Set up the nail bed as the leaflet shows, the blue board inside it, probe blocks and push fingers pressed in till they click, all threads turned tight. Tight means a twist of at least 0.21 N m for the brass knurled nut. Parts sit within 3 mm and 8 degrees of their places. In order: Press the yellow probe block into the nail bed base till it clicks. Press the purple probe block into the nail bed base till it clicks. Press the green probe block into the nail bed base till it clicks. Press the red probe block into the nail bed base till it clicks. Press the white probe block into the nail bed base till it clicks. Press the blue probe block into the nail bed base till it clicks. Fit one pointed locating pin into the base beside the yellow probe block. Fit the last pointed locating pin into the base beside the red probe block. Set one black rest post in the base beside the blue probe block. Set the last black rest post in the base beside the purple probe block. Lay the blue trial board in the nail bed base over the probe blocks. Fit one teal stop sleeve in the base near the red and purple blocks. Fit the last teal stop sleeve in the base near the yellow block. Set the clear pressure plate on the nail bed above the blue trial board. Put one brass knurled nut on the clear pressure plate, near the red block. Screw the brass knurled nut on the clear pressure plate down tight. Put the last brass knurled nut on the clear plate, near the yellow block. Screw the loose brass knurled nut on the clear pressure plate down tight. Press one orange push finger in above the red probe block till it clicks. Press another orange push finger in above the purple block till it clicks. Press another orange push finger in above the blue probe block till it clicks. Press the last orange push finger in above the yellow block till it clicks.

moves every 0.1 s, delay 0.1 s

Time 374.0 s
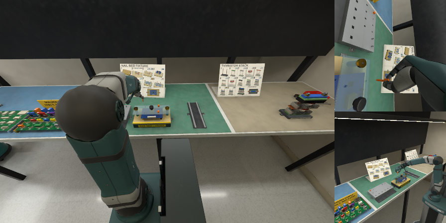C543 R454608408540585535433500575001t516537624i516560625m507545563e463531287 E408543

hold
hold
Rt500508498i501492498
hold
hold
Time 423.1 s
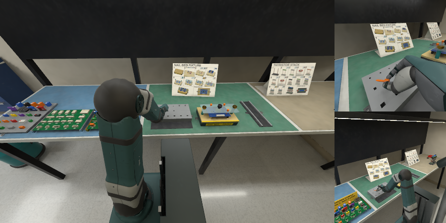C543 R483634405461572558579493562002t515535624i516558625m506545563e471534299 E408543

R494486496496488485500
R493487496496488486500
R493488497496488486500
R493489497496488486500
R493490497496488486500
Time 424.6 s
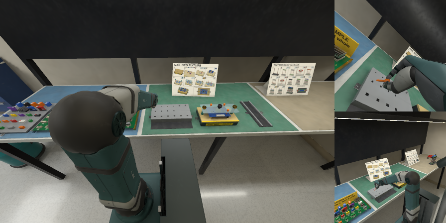C543 R475619398503597526509474596002t515535624i516558625m506545562e467530281 E408543

R493493496497486487500
R493493496497486487500
R493493495497486487500
R493494495498486487500
R493494495498486487500
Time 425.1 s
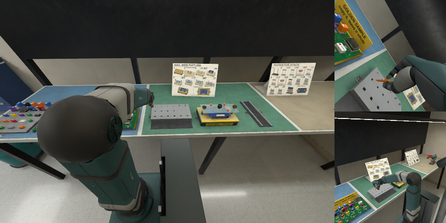C543 R472615396521595524480481596002t515535624i516558625m506545562e467530278 E408543

R493494495498486487500
R493494496498487488500
R494494496498487488500
R494495496498488489500
R495496496498489491500
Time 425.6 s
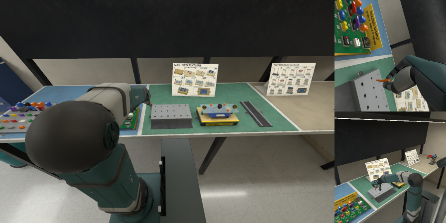C543 R470612393536589527454492588002t515535624i516558625m506545562e466530274 E408543

R496496497499492493500
R497497498499494495500
R498499499499496497500
hold
R500500500
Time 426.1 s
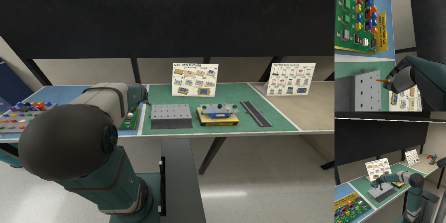C543 R468610392543585531442500581002t515535624i516558625m506545562e466530273 E408543

Rt502509498
hold
hold
hold
B498500500
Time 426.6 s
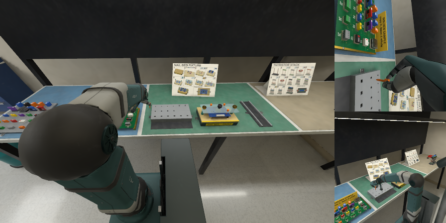C543 R468610392543585531441500581002t516535625i516558625m506545562e466530273 E408543

B492500500
B483500500
B472500500
B463500500
B455500500
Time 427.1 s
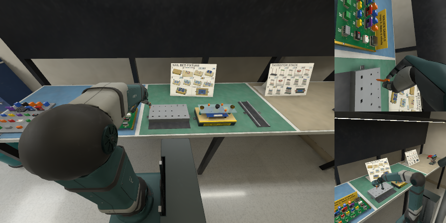C543 R468610392543585531441500581002t516535625i516558625m506545562e467530273 E408543

B448500500
B441500500
B436500500
B431500500
B429500499
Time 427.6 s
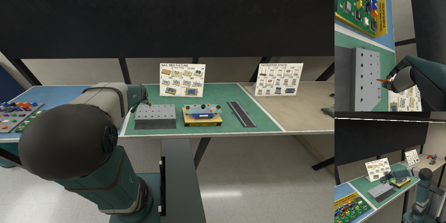C543 R468610392543585531441500581002t516535625i516558625m506545562e467530273 E408543

B427500499
B427500500
B428500500
B430500500
B434500500
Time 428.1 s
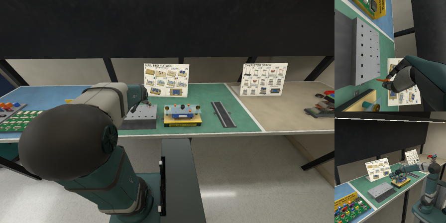C543 R468610392543585531441500581002t516535625i516558625m506545562e466530273 E408543

B439500500
B445500500
B451500500
B459500500
B469500500
